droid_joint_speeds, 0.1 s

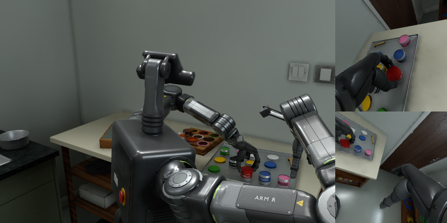R joints 118 60 -80 124 -90 82 -134, 416 -187 231, 0 0 -100, 94 34 0, 96, tips 15 -12 123, 21 106 124, 4 106 125, -13 107 122, -28 104 102. L joints 109 48 -107 123 57 -68 79, 474 152 50, 0 0 -100, -100 9 0, 45, tips 15 -17 124, 24 -77 125, 6 -77 125, -10 -42 56, -22 -42 51. Torso joints 238. Base. Camera -221 -781 646, 34 89 -29, 93 -36 -1

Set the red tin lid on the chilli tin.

[0.00, 0.00, 0.00, 0.00, 0.00, 0.00, 0.00, 0.00, 0.000, 0.000, 0.000, 0.000, 0.000, 0.000, 0.000, 0.000, 0.000, 0.000, 0.000, 0.000, 0.000, 0.000, 0.000, -0.02, 0.01, -0.01, -0.01, -0.02, 0.02, -0.01, 0.69, 0.000, 0.000, 0.000, 0.000, 0.000, 0.000, 0.000, 0.000, 0.000, 0.000, 0.000, 0.000, 0.000, 0.000, 0.000, 0.000, 0.000, 0.000, 0.00]
